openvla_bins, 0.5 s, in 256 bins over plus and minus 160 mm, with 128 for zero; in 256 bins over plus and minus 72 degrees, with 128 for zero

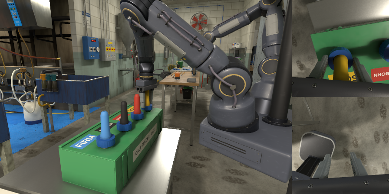R 368 -131 1087, -1 97 24, 48 -20 85, 42. L 5 33 854, 1 97 23, -57 19 -80, 53. Base. Camera 382, 0 -97 -23

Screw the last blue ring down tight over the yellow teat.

128 128 128 128 128 128 97 128 129 128 129 196 144 152 128 128 128
